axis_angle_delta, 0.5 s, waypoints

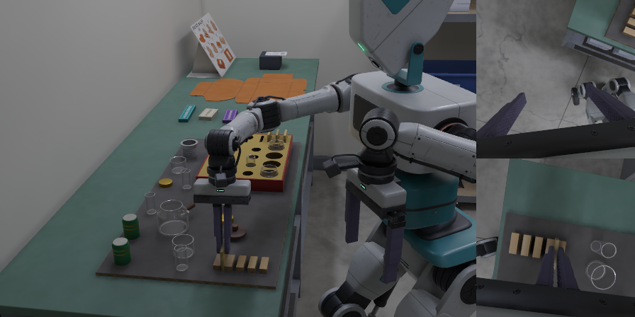R 568 53 59, 7 16 -98, 90 -45 0, 7. L 366 369 189, 0 0 -100, 0 -100 0, 128. Base. Camera 863 1138 802, -27 -87 -41, -95 31 -3

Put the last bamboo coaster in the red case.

right position: -0.7 -1.3 3.2; gripper: 0.4
left position: 0.0 0.0 0.0
base: 0.0 0.0 0.0
